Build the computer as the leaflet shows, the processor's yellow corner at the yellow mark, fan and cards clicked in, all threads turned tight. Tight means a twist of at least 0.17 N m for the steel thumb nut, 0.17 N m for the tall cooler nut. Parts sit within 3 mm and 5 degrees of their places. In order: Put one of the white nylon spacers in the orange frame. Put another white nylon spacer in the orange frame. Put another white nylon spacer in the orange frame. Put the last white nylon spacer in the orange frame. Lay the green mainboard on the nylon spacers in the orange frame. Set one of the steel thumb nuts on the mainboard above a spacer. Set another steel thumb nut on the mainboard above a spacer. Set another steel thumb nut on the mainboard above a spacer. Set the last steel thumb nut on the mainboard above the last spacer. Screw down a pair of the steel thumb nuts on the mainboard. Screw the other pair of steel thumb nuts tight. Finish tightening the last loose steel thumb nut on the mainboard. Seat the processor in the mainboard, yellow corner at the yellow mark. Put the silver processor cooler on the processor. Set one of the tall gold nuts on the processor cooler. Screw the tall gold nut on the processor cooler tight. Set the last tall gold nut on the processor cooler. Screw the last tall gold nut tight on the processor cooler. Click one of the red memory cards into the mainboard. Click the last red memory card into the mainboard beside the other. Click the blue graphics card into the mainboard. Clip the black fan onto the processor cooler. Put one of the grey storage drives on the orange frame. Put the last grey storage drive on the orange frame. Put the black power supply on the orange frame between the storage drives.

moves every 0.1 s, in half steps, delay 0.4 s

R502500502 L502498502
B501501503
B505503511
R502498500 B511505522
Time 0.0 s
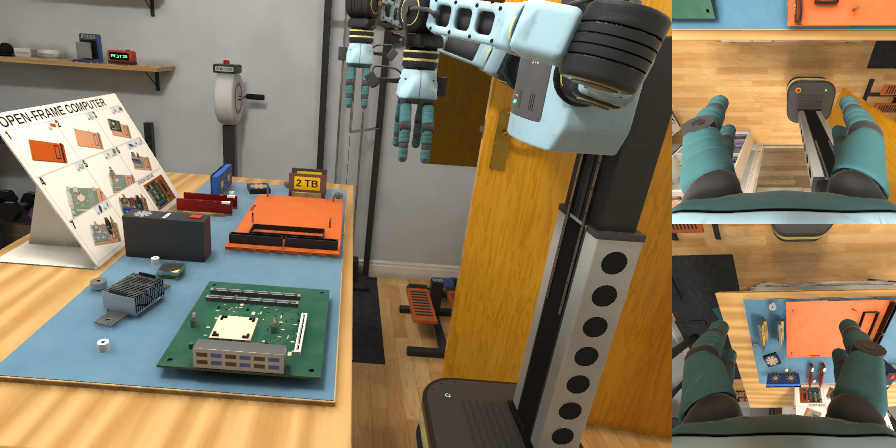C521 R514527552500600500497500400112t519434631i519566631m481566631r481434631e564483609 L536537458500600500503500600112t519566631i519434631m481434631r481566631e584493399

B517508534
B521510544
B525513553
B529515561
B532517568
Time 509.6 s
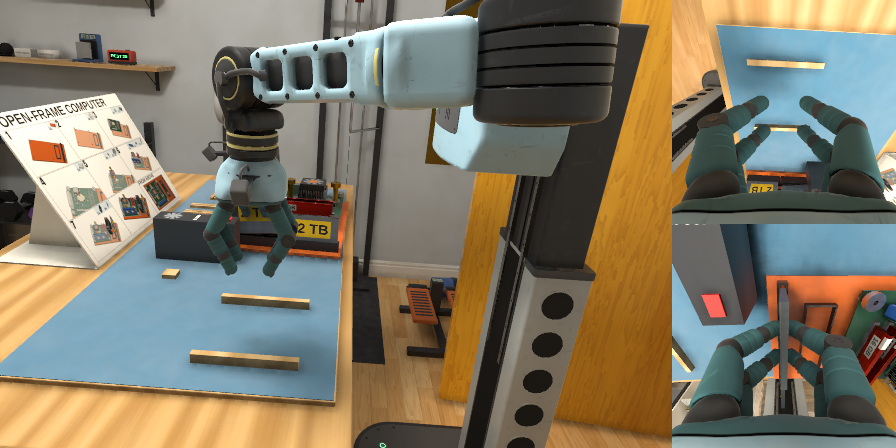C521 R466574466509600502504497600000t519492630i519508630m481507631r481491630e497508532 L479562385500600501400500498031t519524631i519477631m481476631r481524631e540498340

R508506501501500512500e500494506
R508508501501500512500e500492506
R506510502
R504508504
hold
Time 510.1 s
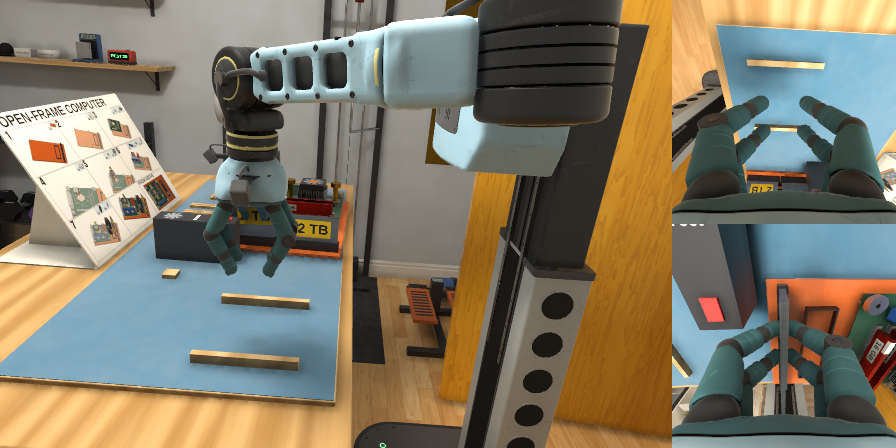C521 R465576466506600503505497600000t519492630i519508630m481507631r481491630e497508532 L479563385500600501400500498031t519524631i519477631m481476631r481524631e540498340

hold
hold
hold
R502506502t499528481
R502512502
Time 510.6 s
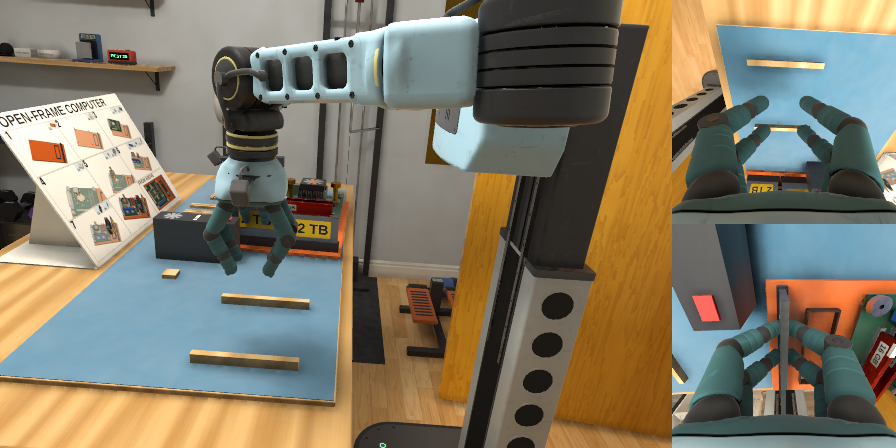C521 R466578466501600503505497600000t519492630i519508630m481507631r481491630e497507533 L479563385500600501400500498031t519524631i519477631m481476631r481524631e540498340

R502514502
R502512502
hold
hold
hold
Rt500522487i501465473m501464473r501535474 L486500523502486500500t500506500i500494500m500494500r500506500
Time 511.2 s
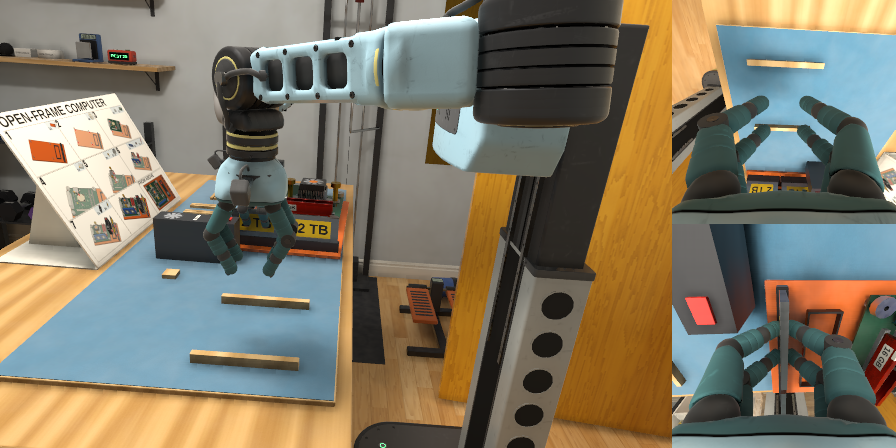C521 R466580466501600503505497600000t518492630i519508630m481507631r481491630e497508533 L479563385500600501400500498031t519524631i519477631m481476631r481524631e540498340

Rt500508496i500486493m500486493r500514493 L469502546502472500500t500510500i500489500m500490500r500510500
Rt500499500i500501500m500501500r500499500 L449502572504456502500
R502496504t500497500i500503500m500503500r500497500 L436504589506444502500m500494500r500506500
R502474502t500496500i500504500m500504500r500496500 L429504599508438503500t500502500
R502446504 L425506603508434503500
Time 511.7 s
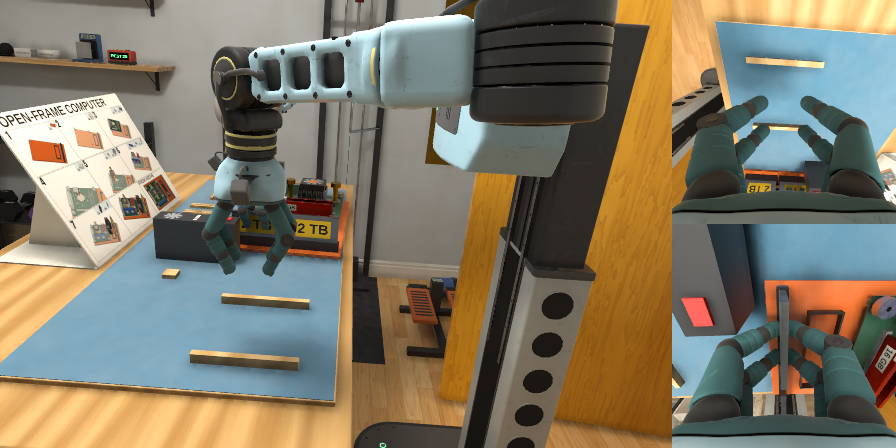C521 R466580466501600503505497600000t518491630i519508630m481507631r481491630e497509533 L477563387500600501400500495036t519527631i519474631m481474631r481526631e539498340

R507414518 L425504605506434506500
R511396537i500503500m500504500 L425504605506434506500
R516394561t500499501r500499500 L425504605507434508500e422498584
R520402581r500498500 L425504605507432508500e428498589
R523426601498500500500t500499501i500502500 L425504605507432510500e433496597
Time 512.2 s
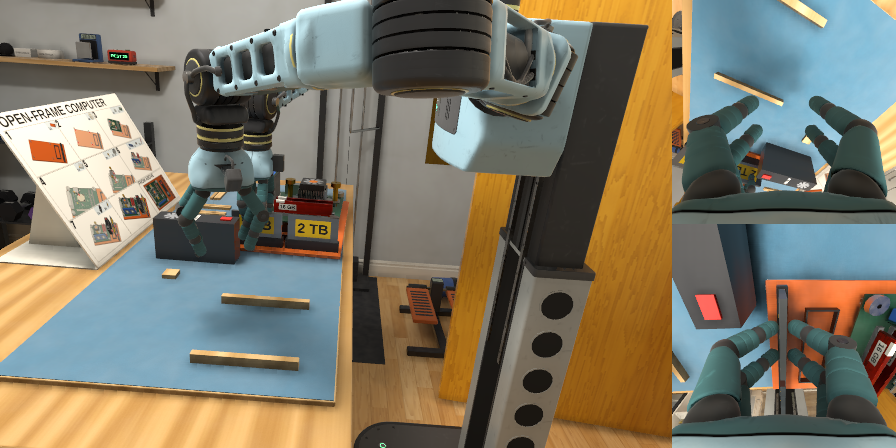C521 R466575466501600503505497600009t518487630i519512631m481512631r481487631e497507533 L463564405498600505410500456051t519534631i519466631m481467631r481533631e521495350

R526450616 L425506605505432510500
R529472626 L425506605505434510500
R531486630t501499500 L425504605505434510500
R531494630 L425504603503434510500
R531498630500500498500 L429506597503438510500
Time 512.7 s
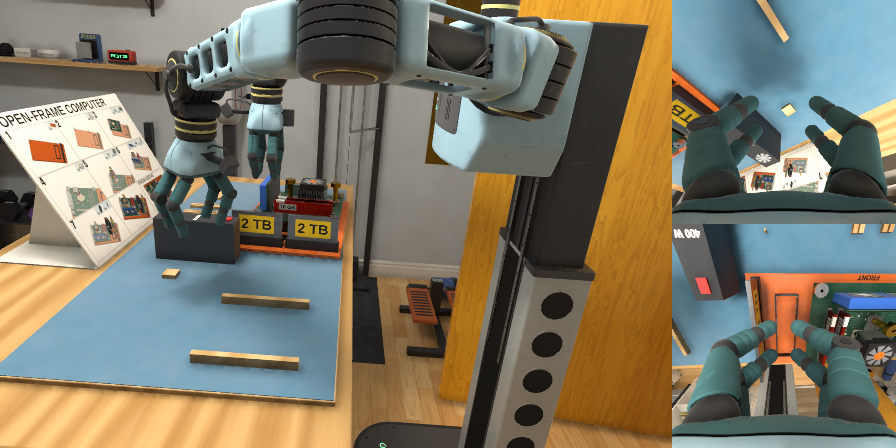C521 R468557478500600502505498600013t518485631i519515631m481515631r481485631e500498547 L448565424493600506437500422051t519534631i519466631m481467631r481533631e505494367

R531500632 L443512578503448510500
R531500632 L460516557501462508500
R531500630 L478512532500478506500
R531500628 L491506513
R531500626500500500500
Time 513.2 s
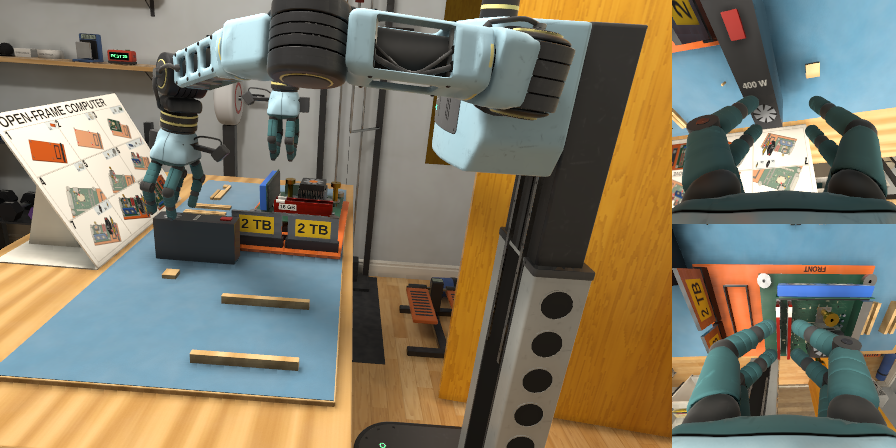C521 R474553507499600501505499600015t519484631i519516631m481515631r481484631e514497569 L431567447486599502483500401051t519534631i519466631m481467631r481533631e495497392

R528500620
R525506601
R519512575
R513512543
hold
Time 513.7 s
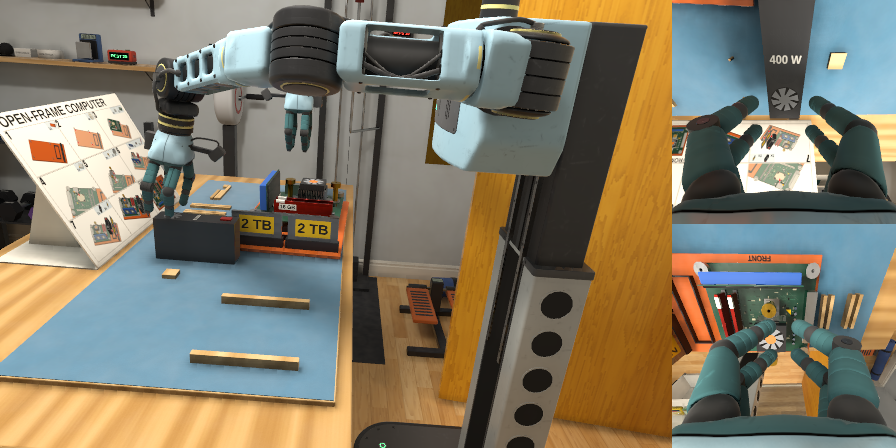C521 R480553534499600500505500600015t519484631i519516631m481515631r481484631e535500585 L427569453483599500496500400051t519534631i519466631m481467631r481533631e493500403

hold
R502500500
hold
hold
hold
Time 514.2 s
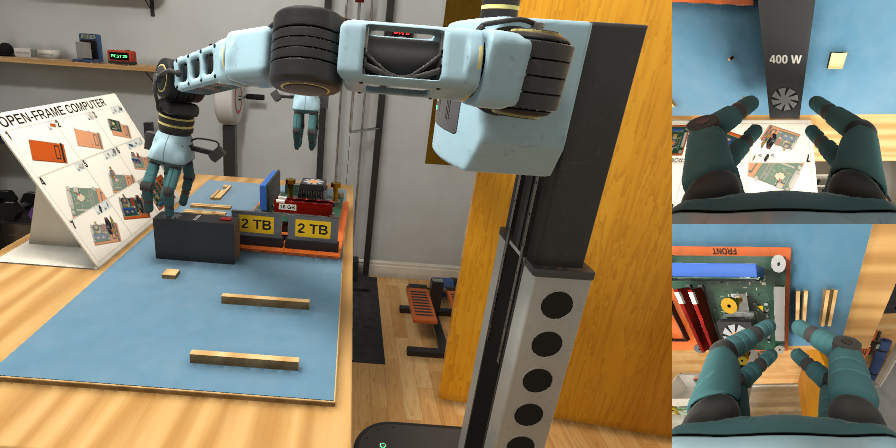C521 R483555547500600500505500600015t519484631i519516631m481515631r481484631e547501589 L427569453483598500496500400051t519534631i519466631m481467631r481533631e493500403

hold
R502498494 L502498496
hold
R502498494
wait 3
L522498496500500494500
